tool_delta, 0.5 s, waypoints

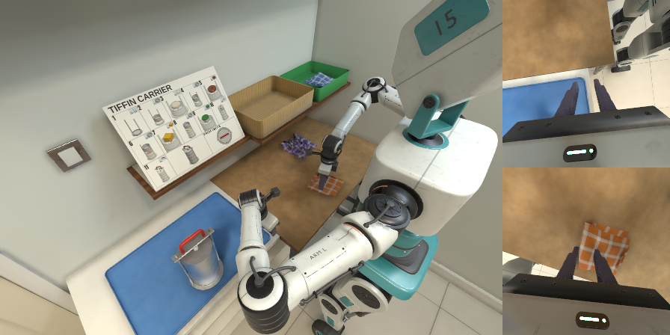R 305 843 758, 3 100 6, 47 -7 88, 38. L 29 784 483, 22 95 22, 71 0 -71, 39. Base. Camera 900, -3 69 73, 100 5 0

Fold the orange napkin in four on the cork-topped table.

R501498508500500502503 L500500500 B500500500
